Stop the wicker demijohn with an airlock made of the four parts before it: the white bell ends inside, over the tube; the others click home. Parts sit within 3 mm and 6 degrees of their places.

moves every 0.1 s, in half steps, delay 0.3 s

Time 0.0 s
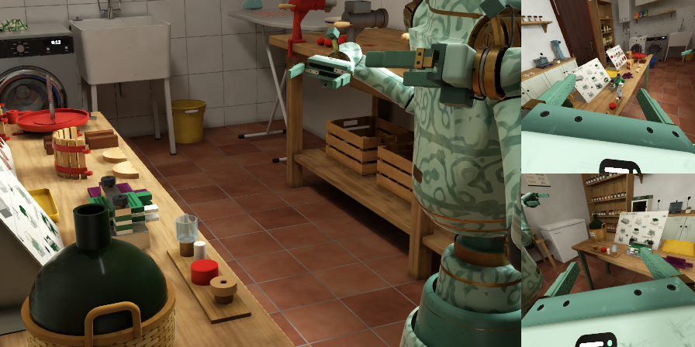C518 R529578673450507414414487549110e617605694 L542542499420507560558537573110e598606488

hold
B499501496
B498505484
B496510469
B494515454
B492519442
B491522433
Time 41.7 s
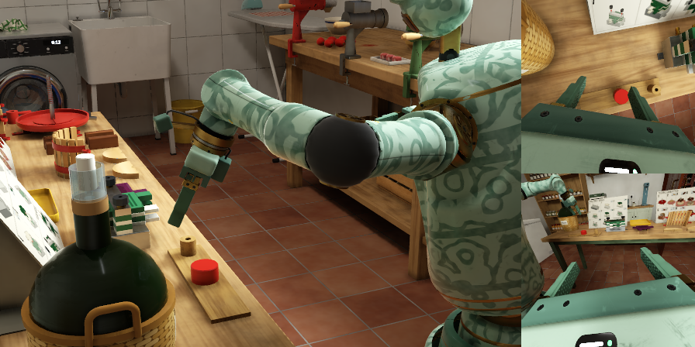C518 R580613681416507446445487582110e674628660 L464613533458591502507501600076e521561469

L522554535503506499500
L514534522
L509518512
L504508506
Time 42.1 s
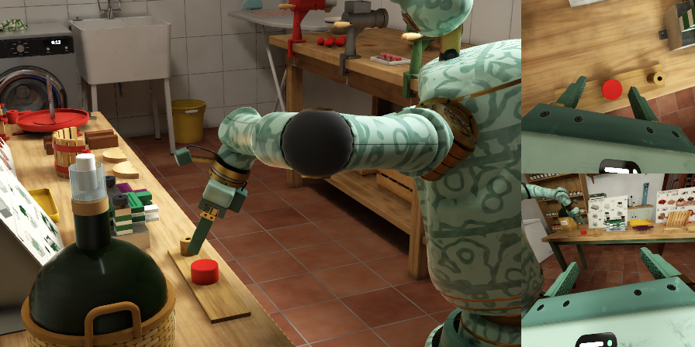C518 R580613681416507446445487583110e674628660 L470629544458591504510501599076e514561475

hold
hold
hold
L500504500
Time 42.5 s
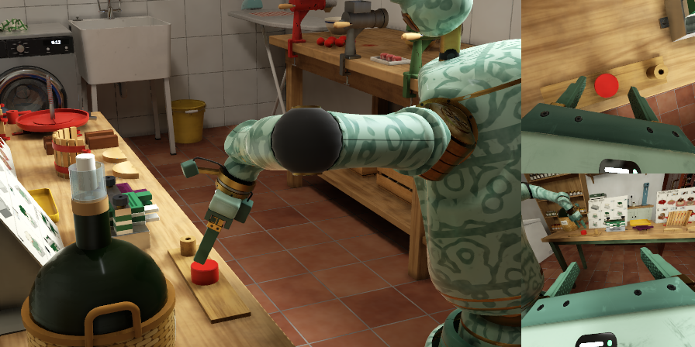C518 R580613681416507446445487582110e674628660 L471633546459591505511500599076e513561477

L498512499
L496524499
L496532501
L495538502
L493536502499502502500
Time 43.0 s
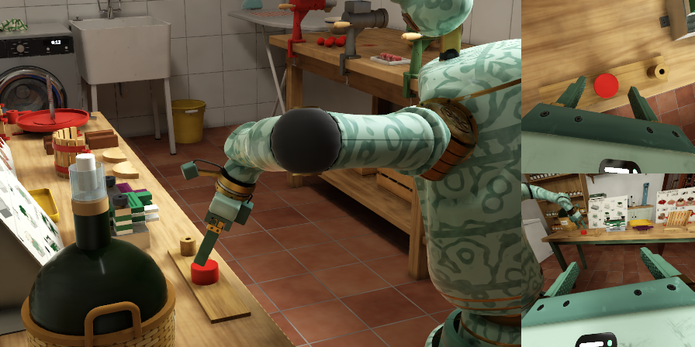C518 R580613681416507446445487582110e674628660 L471634546459591505511500599076e512562477

L496526501
L498516499
hold
L500502500
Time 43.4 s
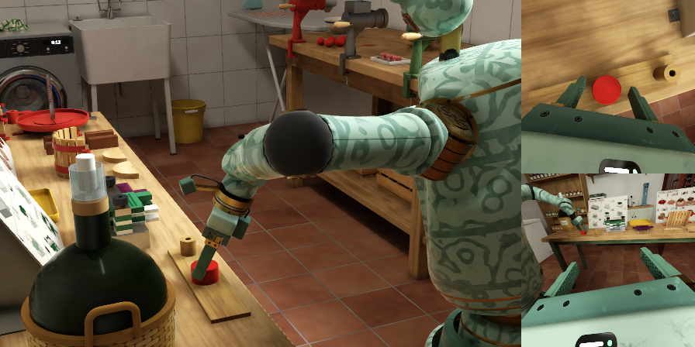C518 R580613681416507446445487583110e674628660 L470641546459591505512500599076e510563479

hold
L500498500500500500465
hold
hold
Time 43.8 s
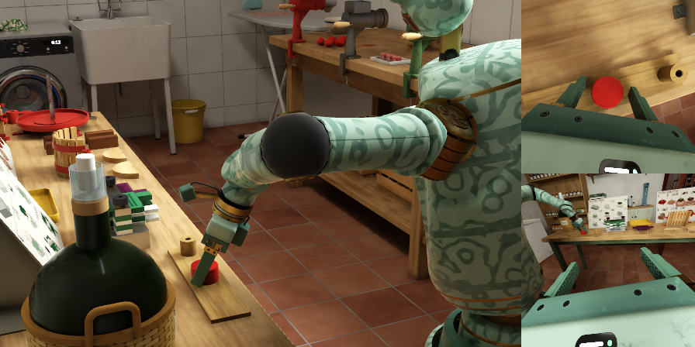C518 R580613681416507446445487582110e674628660 L470644546458591505512500599076e510564480

hold
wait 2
L502488501
L500472500
L501448496
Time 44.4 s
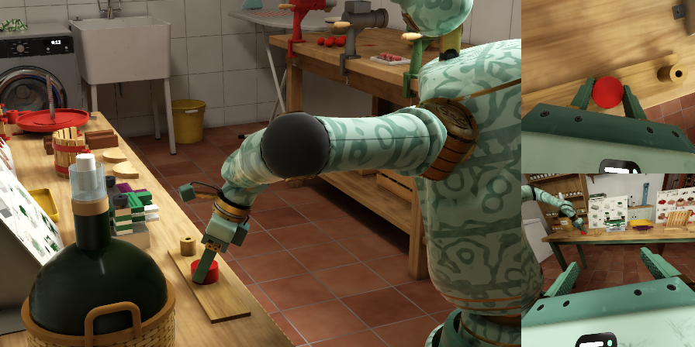C518 R580613681416507446445487582110e674628660 L469644546458591505512500599050e510564480

L501426492
L497406484e531488473
L494394475
L492394461501496498500
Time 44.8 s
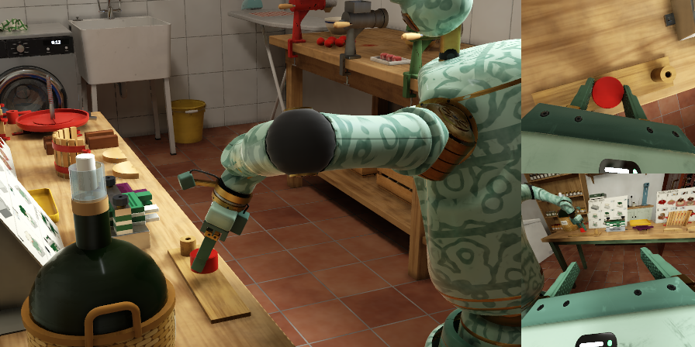C518 R580613681416507446445487582110e674628660 L469634546458591505512500599050e513561477

L489396452501494498500
L486402442498488499500
L485406433498484499500
L484412426498482499500
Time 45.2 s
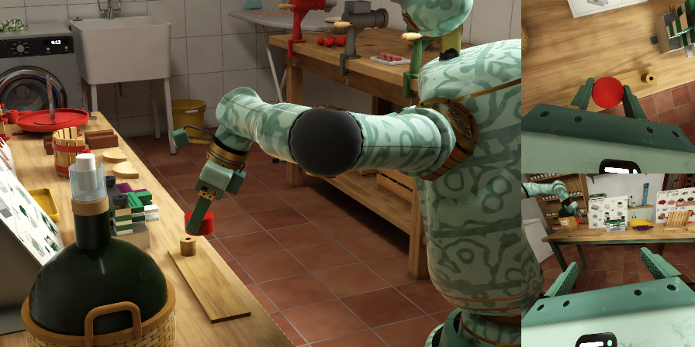C518 R580613681416507446445487582110e674628660 L468612538458591505511499599050e521560470

L484416420498482499500
L481422415498484499500
L482424413498484499500
L481428410498482499500
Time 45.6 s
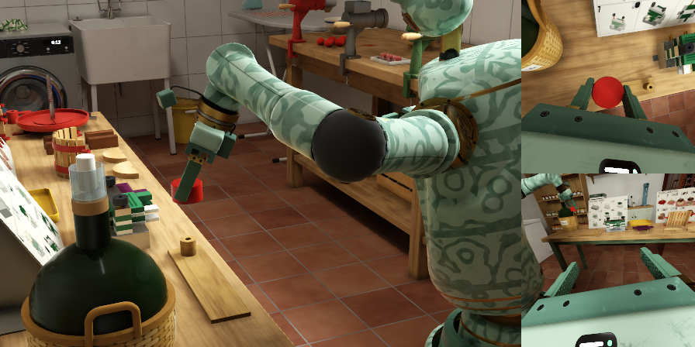C518 R580613681416507446445487582110e674628660 L464593524458591500499499600050e527560465

L481428410498482499500e510492497
L479430408498482499500
L478432405497482501500
L479434404497484501500
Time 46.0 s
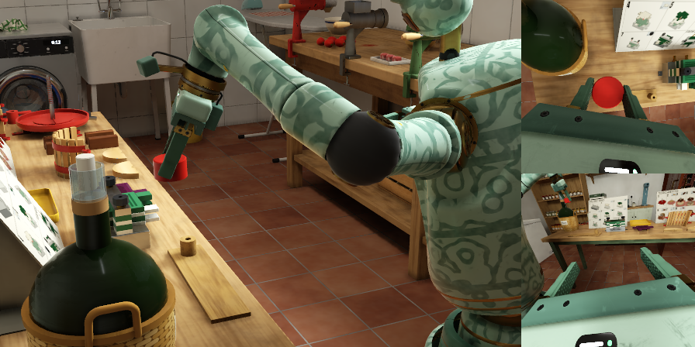C518 R580613681416507446445487583110e674628660 L460578506459591496488499599050e530560464

L480436402497486501500
L479442404498486499500
L480446406498486499500
L484456420497488501500
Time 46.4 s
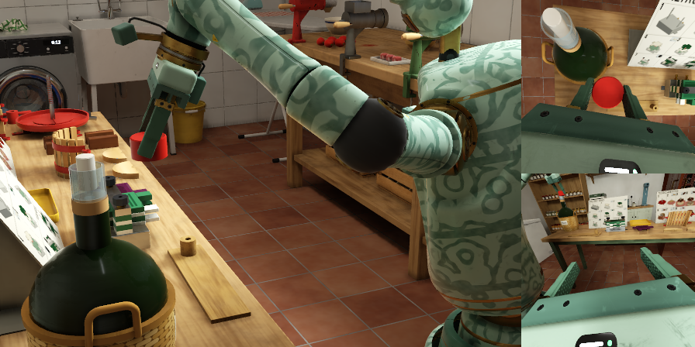C518 R580613681416507446445487582110e673628660 L455564487459591492478499598050e532554464

L488468438497492501500e493478513
L491482459497494501500
L495490477
L498494489
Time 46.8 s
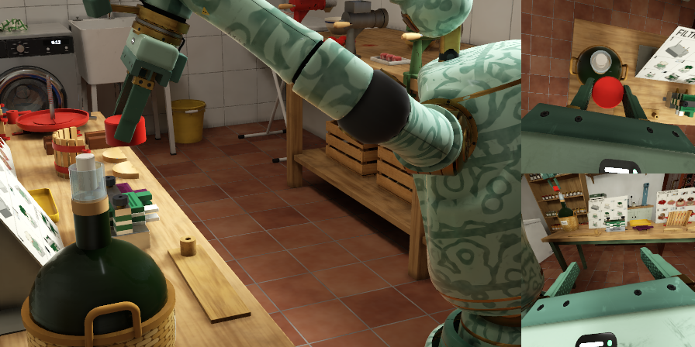C518 R580613681416507446445487582110e674628660 L452555471460591489471499596050e532547467

hold
hold
hold
L491502497
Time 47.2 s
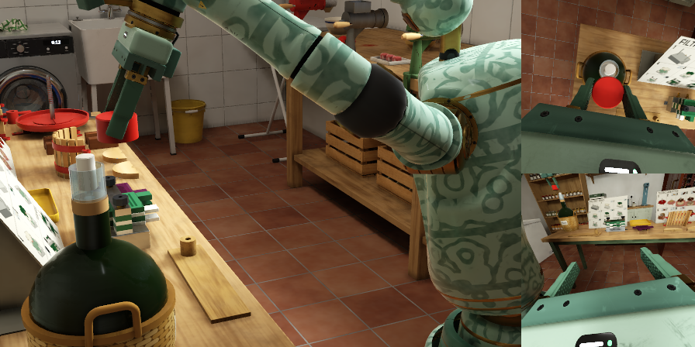C518 R580613681416507446445487583110e674628660 L451554467460591487469500595050e532546468

L477504494
L463508489
L460510488
L466514488497498501500
L477516492
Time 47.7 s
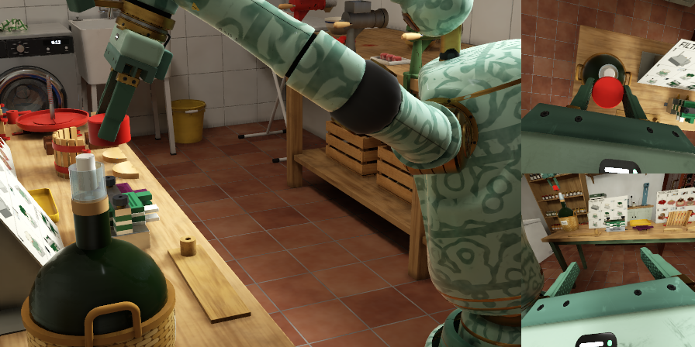C518 R580613681416507446445487582110e674628660 L446555466461591487469500595050e529544471

L489520496
L497524497
L501526498
L502524501
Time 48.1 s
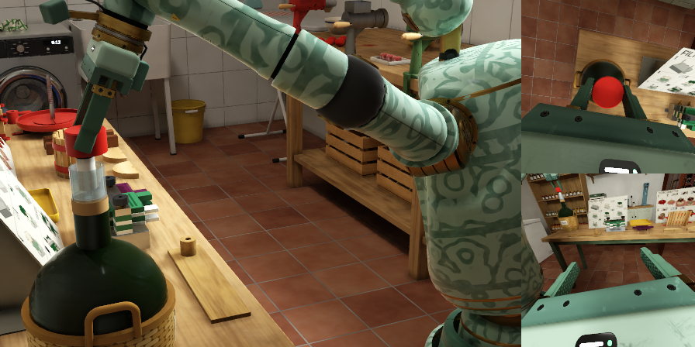C518 R580613681416507446445487582110e674628660 L441558465461591486468501595050e526544473

L500520500
L498518499503500499500
L498516499
L499520497501500496500
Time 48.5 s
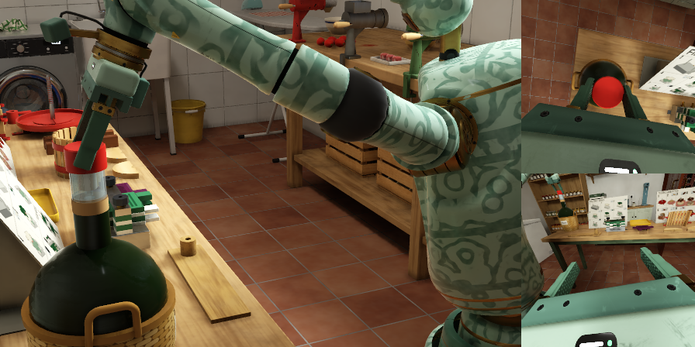C518 R580613681416507446445487582110e674628660 L441563465460591486468501595050e526548470

L499520497
hold
hold
L498512499501500498500
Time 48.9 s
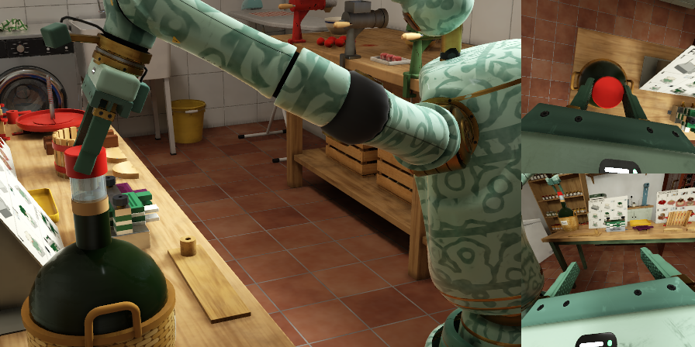C518 R580613681416507446445487582110e674628660 L441564465460591486469501595050e526549470

L500506500
L500502500500500500500
L500498500
hold
L502498501
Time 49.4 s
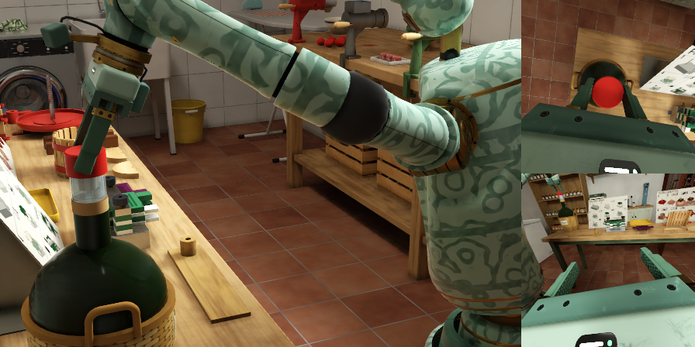C518 R580613681416507446445487582110e674628660 L441564465460591486468501595050e527549470

hold
hold
L502498501500500500527
hold
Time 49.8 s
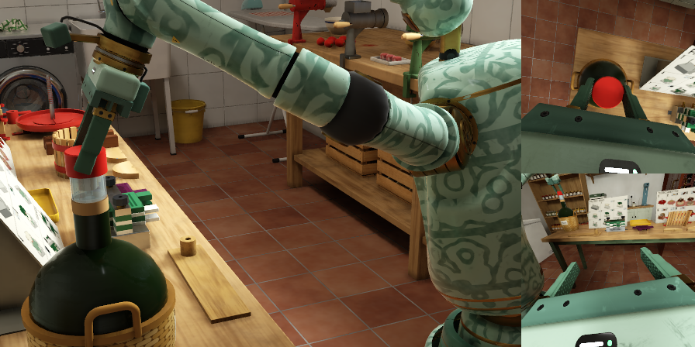C518 R580613681416507446445487582110e674628660 L441564465460591486468501595050e527549470

hold
L501498498
hold
L508494503
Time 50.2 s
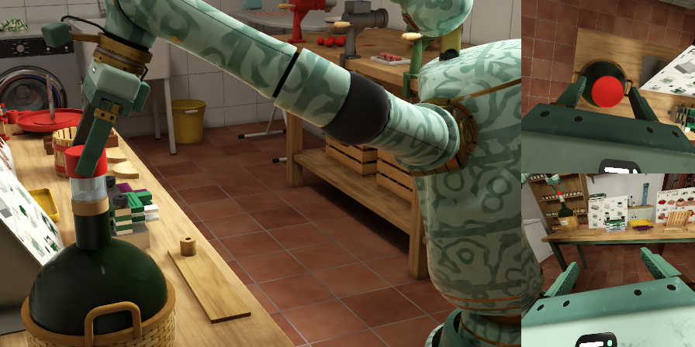C518 R580613681416507446445487582110e674628660 L441564465460591486468501595077e527549470

L515486505
L530474511
L543464515
L562456522e527500484
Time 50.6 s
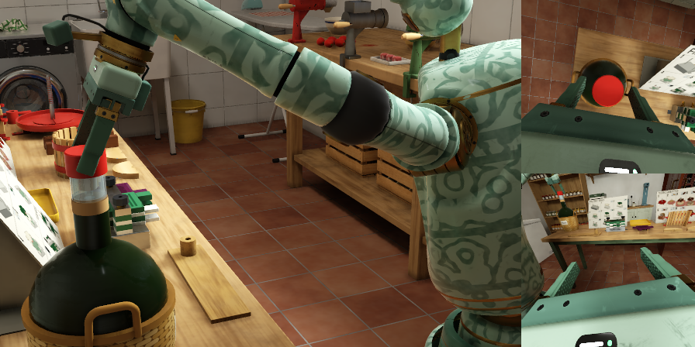C518 R580613681416507446445487582110e674628660 L442563465460591486468500595077e528548469

L575456527500500500533e536496481
L579462528e547490481
L577468527e550482484
L565478521e544482488
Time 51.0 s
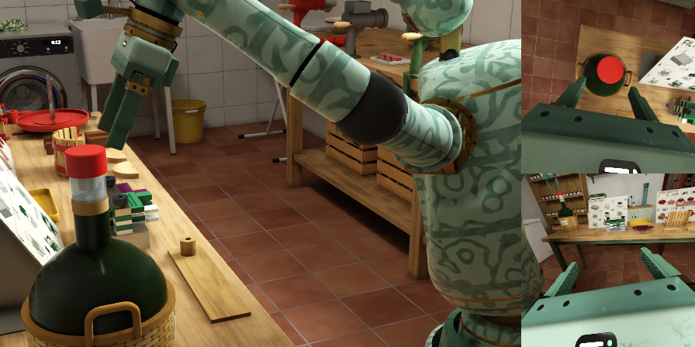C518 R580613681416507446445487582110e674628660 L454555469459590486468501595088e534548466

L548484515e534482493
L528490510e522484499
L515494505e515488501
L508498503
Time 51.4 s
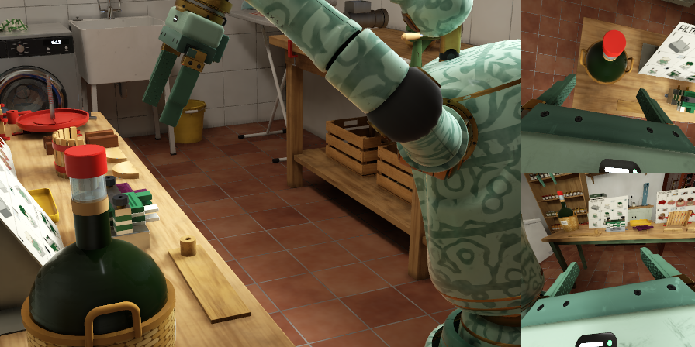C518 R580613681416507446445487582110e674628660 L467549473459590486468501595110e543545463

hold
hold
hold
hold
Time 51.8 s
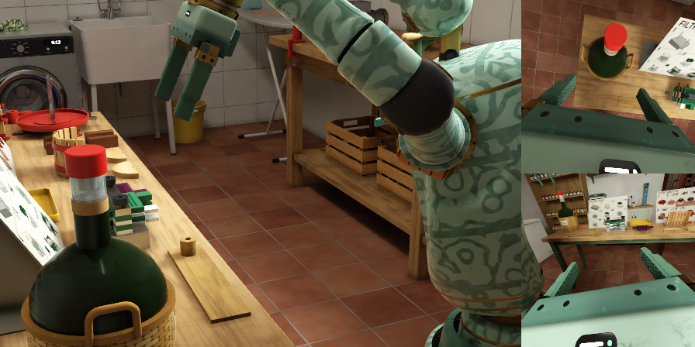C518 R580613681416507446445487582110e674628660 L469549474459590486468501595110e545544463

hold
hold
hold
hold
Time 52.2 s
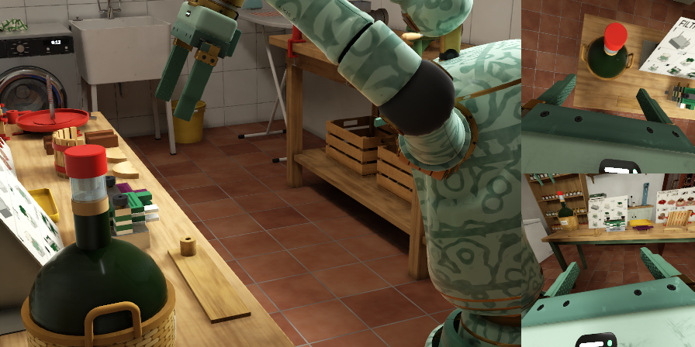C518 R580613681416507446445487582110e674628660 L470549474460590486468501595110e545544463

hold
hold
hold
hold
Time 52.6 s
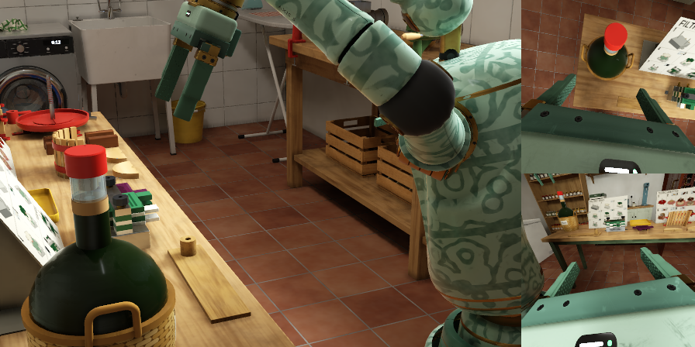C518 R580613681416507446445487582110e674628660 L469549474460590486468501595110e545544463

done
